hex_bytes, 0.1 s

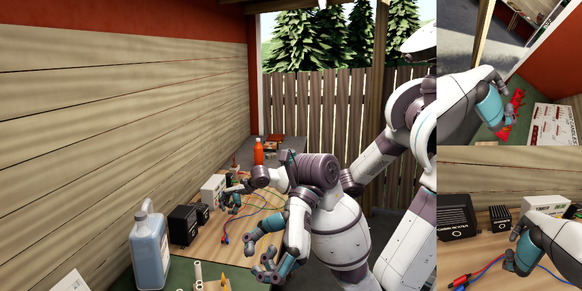R -8 725 1293, -35 90 -27, -61 -1 79, 11, tips 24 36 134, 26 80 136, 9 54 92. L 35 402 505, -84 54 -3, -26 -34 90, 10, tips 24 -37 133, 26 -80 135, 9 -54 92. Base. Camera 1599, -2 28 96, 100 7 0

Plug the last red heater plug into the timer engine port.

86D79F84385D7FF742E91800800800800800800800800800800800800800800800E9C800800800800800800800800800800800800
